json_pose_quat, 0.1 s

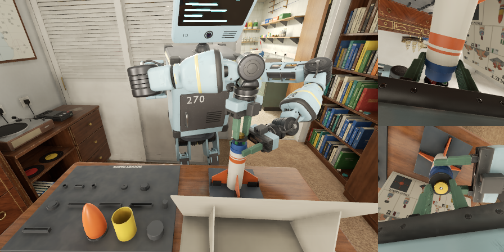R 470 -2 243, 1 1 -100, -32 95 0, 33. L 469 -1 187, 18 -97 -17, 98 18 0, 55. Base. Camera 910 -275 521, -87 20 -45, 23 97 -2
{"right": {"position": [0.470, -0.002, 0.243], "rotation": [0.003, -0.161, 0.987, 0.002], "gripper": 0.033}, "left": {"position": [0.469, -0.001, 0.187], "rotation": [0.496, 0.489, 0.587, -0.412], "gripper": 0.055}, "base": [0.000, 0.000, 0.000]}

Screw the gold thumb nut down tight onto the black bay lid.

{"right": {"rotation": [0.003, -0.301, 0.954, 0.003], "gripper": 0.030}, "left": {"gripper": 0.049}}
